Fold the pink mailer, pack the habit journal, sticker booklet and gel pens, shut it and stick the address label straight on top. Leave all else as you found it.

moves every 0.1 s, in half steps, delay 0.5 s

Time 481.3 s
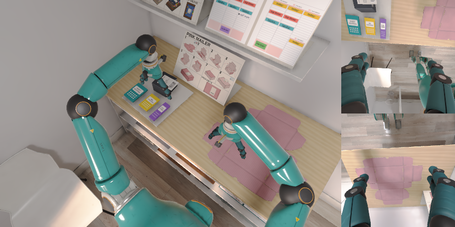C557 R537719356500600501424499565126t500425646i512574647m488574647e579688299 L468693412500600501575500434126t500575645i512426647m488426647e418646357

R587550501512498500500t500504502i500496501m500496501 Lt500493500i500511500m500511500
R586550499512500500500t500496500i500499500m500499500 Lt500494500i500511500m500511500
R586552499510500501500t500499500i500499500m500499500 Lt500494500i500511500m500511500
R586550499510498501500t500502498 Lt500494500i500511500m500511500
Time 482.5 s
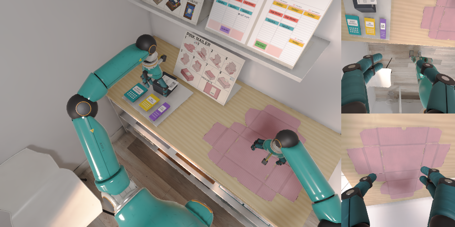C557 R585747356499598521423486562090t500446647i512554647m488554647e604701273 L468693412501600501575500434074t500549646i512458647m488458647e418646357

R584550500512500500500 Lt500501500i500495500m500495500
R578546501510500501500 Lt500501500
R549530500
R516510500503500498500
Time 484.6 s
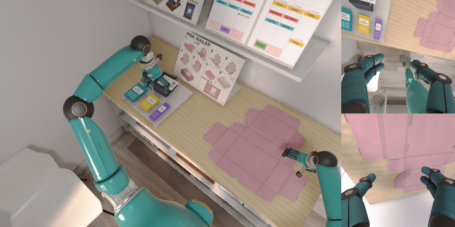C557 R622768356499593536422477558099t500441646i512558646m488558646e609715261 L470694413515599499586486451061t500540646i512461647m488461647e414648358

L526502512470446462500e465528505
L528500516463444459500e466532506
L529500520458442458500e467536508
L531496521451440455500e467538508
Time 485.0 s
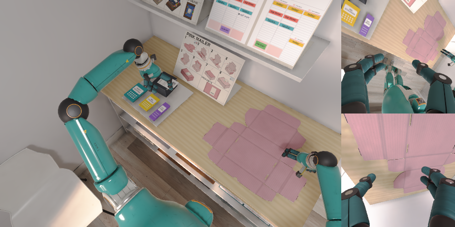C557 R622769356499593536422477558099t500441646i512558646m488558646e609715261 L475696415537593498591463481061t500540646i512461647m488461647e409651358

L531494523444440455500e470540509
L530496526436440453500e472544512
L530496531429442452500e476546515
L532498532421444452500e482546516
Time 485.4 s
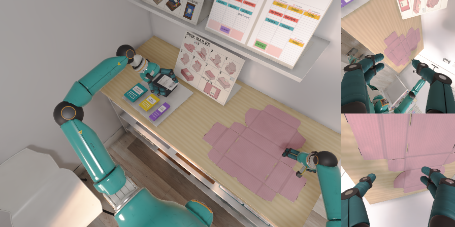C557 R622769356499593536422477558099t500441646i512558646m488558646e609715261 L482696418564577498574440529061t500540646i512461647m488461647e402656359

L531506535415446453500e485550518
L532512537408450453500e490552522
L533516538404454454500e495552522
L533528538399456454500e501552525
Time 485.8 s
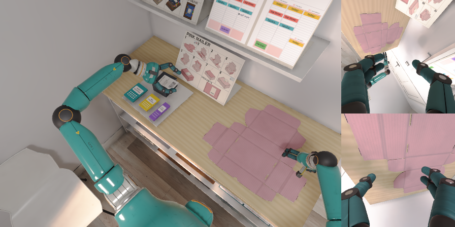C557 R622768356499593536422477558099t500441646i512558646m488558646e609715261 L489694423586551503529447580061t500540646i512461647m488461647e395665361

L537534534395460454500e506550525
L540546527394464457500e511550526
L544562522391468459500e517550527
L551566514390470462500
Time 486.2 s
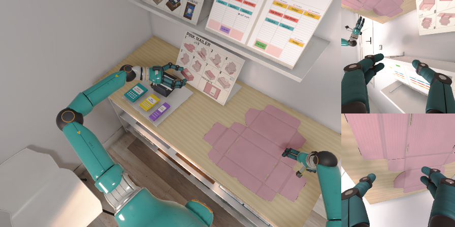C557 R622768356499593536422477558099t500441646i512558646m488558646e609715261 L496695431596524514483508598061t500540646i512461647m488461647e392675365

L555574502390472466500
L558582491391472471500
L561588477391474475500
L562592464394474480500
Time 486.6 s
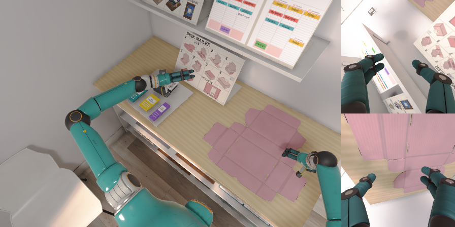C557 R622769356499593536422477558099t500441646i512558646m488558646e609715261 L504703438595510529475580554061t500540646i512461647m488461647e393687370

L564596456396472484500e545534527
L565600465401466492500e558534530
L561590493418462504500
L553580514438464514500
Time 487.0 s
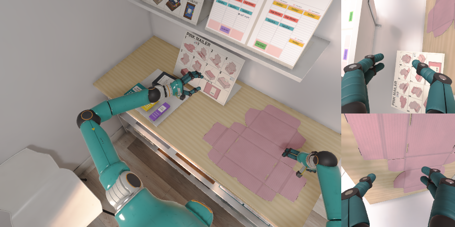C557 R622768356499593536422477558099t500441646i512558646m488558646e609715261 L516720438591517539494596472061t500540646i512461647m488461647e399696376

L547570516451470520500
L546562502455474523500
L546554491459480525500
L545548482464486525500
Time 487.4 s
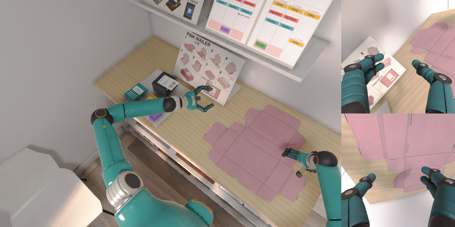C557 R622768356499593536422477558099t500441646i512558646m488558646e609715261 L529742431584539539516551415061t500540646i512461647m488461647e410704382

L544540476468490524500
L539532469471494522500
L536524464472496519500
L533520461474500518500
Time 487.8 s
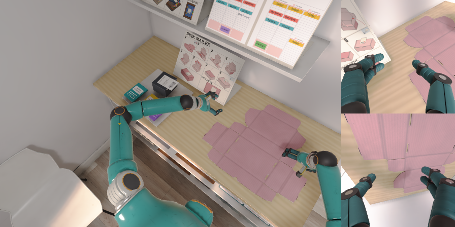C557 R622768356499593536422477558099t500441646i512558646m488558646e609715261 L540757433567565536530520407061t500540646i512461647m488461647e428710388

L530514458477502516500
L526510458481502514500
L522506463484502512500
L518504468486502511500
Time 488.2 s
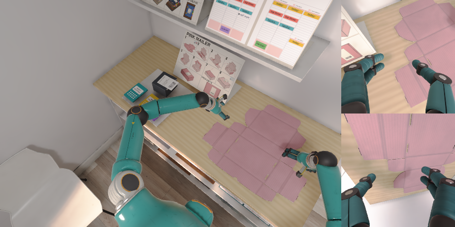C557 R622768356499593536422477558099t500441646i512558646m488558646e609715261 L548766426553582522534504406061t500540646i512461647m488461647e445712389

L514502473489502509500
L511500479493502507500
L506500487493502504500
L503500493
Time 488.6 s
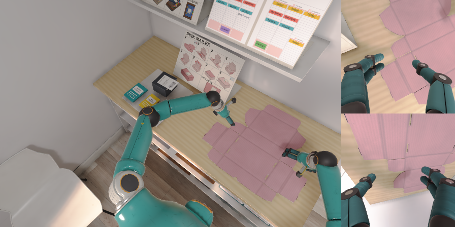C557 R622768356499593536422477558099t500441646i512558646m488558646e609715261 L554769417543590507533492406061t500540646i512461647m488461647e458713388

hold
hold
hold
R509544511 L508542514
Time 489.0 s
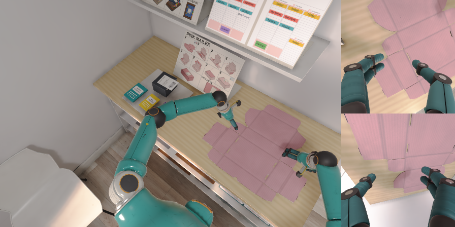C557 R622768356499593536422477558099t500441646i512558646m488558646e609715261 L557769411537593500533487406061t500540646i512461647m488461647e465713387

R518586522 L516582526
R519600523 L517596525
R517576520 L515572521503500501500
R508554509 L508552509
R501534502 L503534501
